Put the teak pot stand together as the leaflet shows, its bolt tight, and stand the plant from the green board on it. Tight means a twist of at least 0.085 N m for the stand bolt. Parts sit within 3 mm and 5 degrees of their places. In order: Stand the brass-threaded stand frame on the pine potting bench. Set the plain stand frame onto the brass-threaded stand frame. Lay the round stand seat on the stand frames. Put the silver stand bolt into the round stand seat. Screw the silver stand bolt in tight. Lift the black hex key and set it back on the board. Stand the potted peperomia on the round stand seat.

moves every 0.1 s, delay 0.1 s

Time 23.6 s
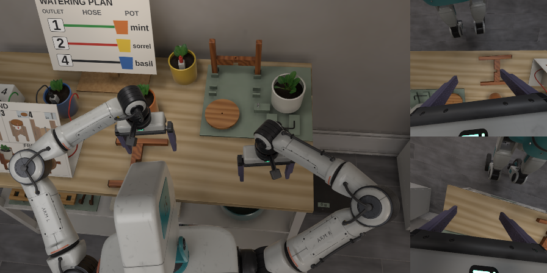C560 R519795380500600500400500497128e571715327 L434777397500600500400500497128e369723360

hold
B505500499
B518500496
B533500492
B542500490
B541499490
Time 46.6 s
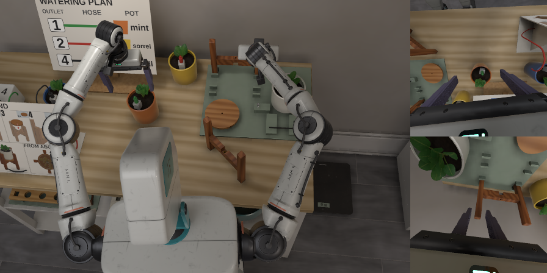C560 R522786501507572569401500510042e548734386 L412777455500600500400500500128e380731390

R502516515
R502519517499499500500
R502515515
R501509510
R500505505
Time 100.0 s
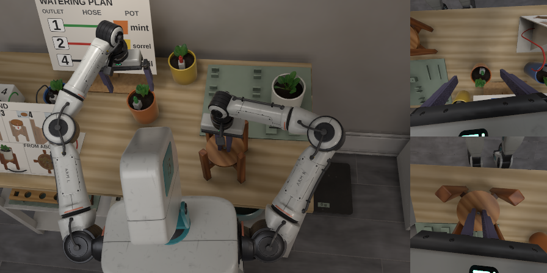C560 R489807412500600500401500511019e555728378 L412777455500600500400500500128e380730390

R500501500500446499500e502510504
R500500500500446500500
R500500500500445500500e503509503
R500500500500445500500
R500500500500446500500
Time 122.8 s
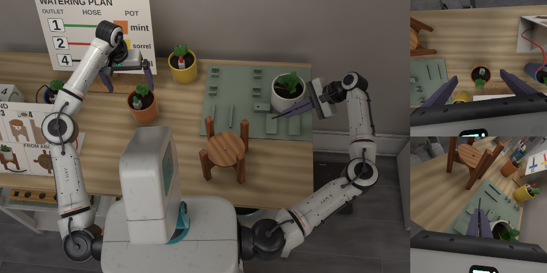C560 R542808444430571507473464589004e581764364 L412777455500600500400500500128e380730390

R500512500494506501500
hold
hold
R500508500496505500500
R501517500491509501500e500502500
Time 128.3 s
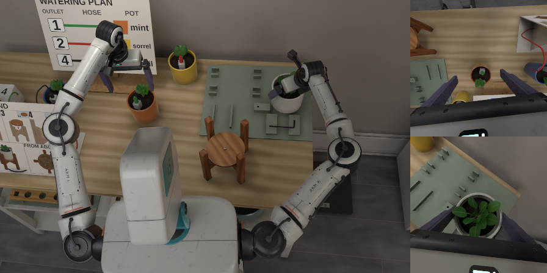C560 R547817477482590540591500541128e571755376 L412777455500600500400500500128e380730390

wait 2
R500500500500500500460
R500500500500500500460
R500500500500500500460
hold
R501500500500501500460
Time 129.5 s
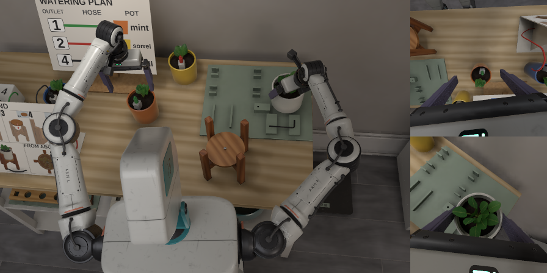C560 R548817477482590539592500540121e570753376 L412777456500600500400500500128e380731390

R499486499
hold
R500496500
hold
hold
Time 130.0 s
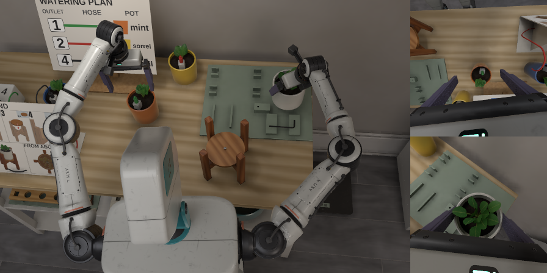C560 R547811477482590539592500540121e570752376 L412777456500600500400500500128e380731390

hold
hold
hold
R500496499
hold
R499496499
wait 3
R500480499500496499500
R500463499499492499500
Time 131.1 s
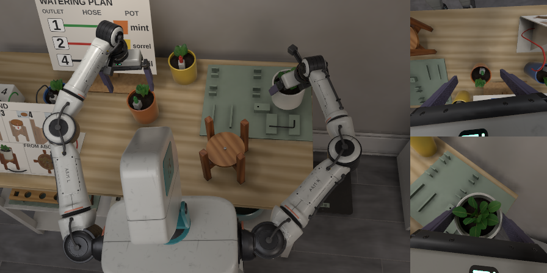C560 R547811477482590540592500540121e570751376 L412777456500600500400500500128e380731390

R498450499499490499500
R497448498499490499500
R495448495500489499500
R490451489500489499500e488478503
R480457480499489499500e496480493
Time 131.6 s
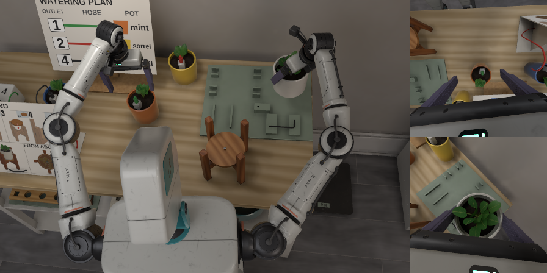C560 R546788476477591533583500556121e563744380 L412777456500600500400500500128e380731390

R472464472499489499500e505484487
R467471467499488500500e510487483
R466476464499488500500
R465480462499488500500
R464482463500488500500
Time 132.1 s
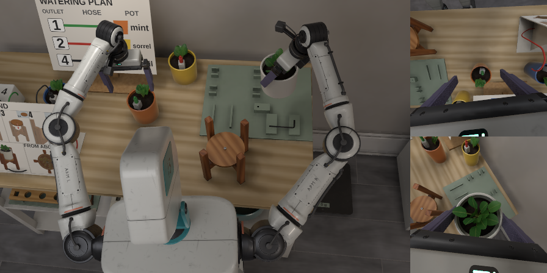C560 R532770460472592527568500573121e565735374 L412777456500600500400500500128e380730390

R463484462499489501500
R462485462499489501500
R463487462500488501500e504494491
R462489461500488501500e503494492
R462491461499488501500e501495494
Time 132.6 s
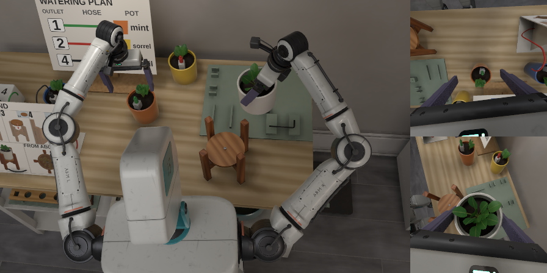C560 R512763440467592520551500586121e570733368 L412777456500600500400500500128e380730390

R462493461499488501500e500496496
R462498462500488502500e501498497
R464504463500489502500e502500498
R472514470500490502500e504506500
R480524479500490502500e505510501
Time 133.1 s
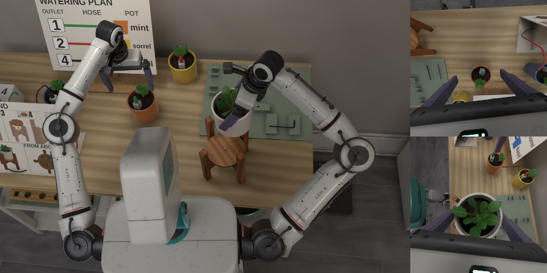C560 R492762418462592512530500595121e570731366 L412777455500600500400500500128e381730390

R489537489500490502500e508517501
R496545495500490502500e510522501
R499542498500491502500e509521501
R500532499500493501500e506515501
R500518499500496501500e503510501
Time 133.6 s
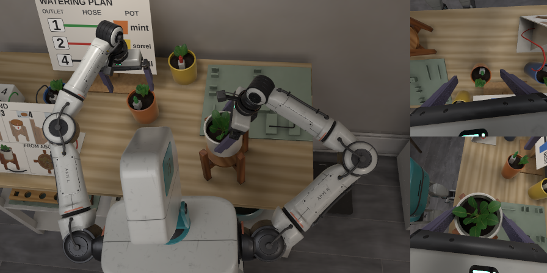C560 R486782412457590505512500599121e575740367 L412777456500600500400500500128e380730390

R501507500e501504500
hold
R500498499500500500500
hold
hold
hold
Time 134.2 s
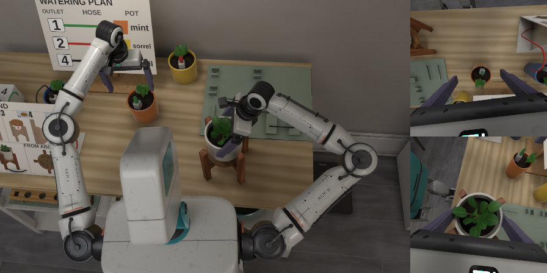C560 R486788412456590503508500600121e576743367 L412777456500600500400500500128e380730390

R501502500
R501506499
R501505499
R500503500500500500510
hold
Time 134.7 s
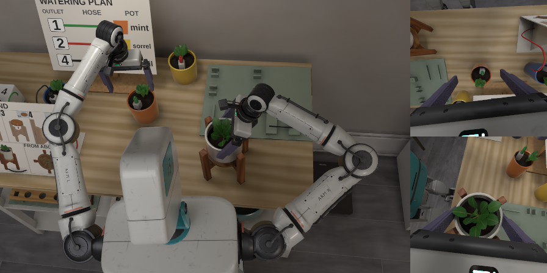C560 R486790412456590503508500600121e576744367 L412777455500600500400500500128e380730390

hold
hold
hold
hold
hold
hold
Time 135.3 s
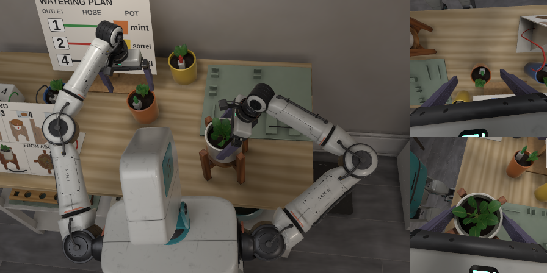C560 R486791412456590503508500600128e576744367 L412777455500600500400500500128e380730390

hold
hold
R500501500
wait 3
R500489500
R500478500
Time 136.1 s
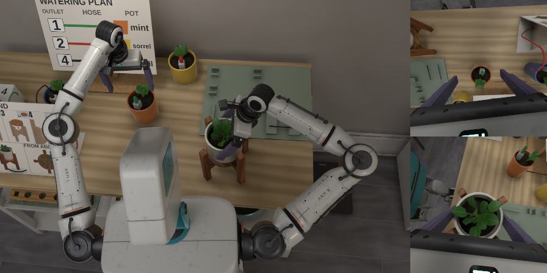C560 R486791412456590503508500600128e576744367 L412777455500600500400500500128e380730390

R500473500
R500472499
R500467500
R500462500e491482501
R500463500
